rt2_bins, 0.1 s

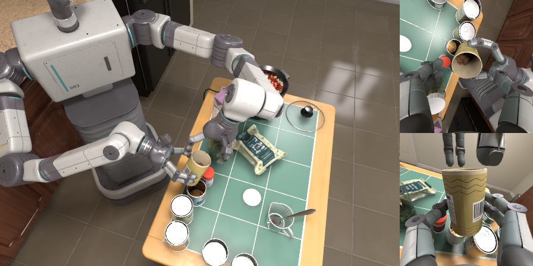R 646 176 214, 70 65 -30, 71 -62 33, 55, tips 0 -37 145, 12 35 146, -12 34 146. L 647 211 282, -3 -40 -92, -40 -83 38, 86, tips 0 52 145, 12 -50 147, -12 -51 147. Camera 978 16 999, -47 26 -84, 46 89 1

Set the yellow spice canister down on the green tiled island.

0 128 128 128 128 128 128 174 128 128 128 128 128 128 128 128 128 128 125 122 128 128 128 82 128 128 128 128 128 128 128 128 128
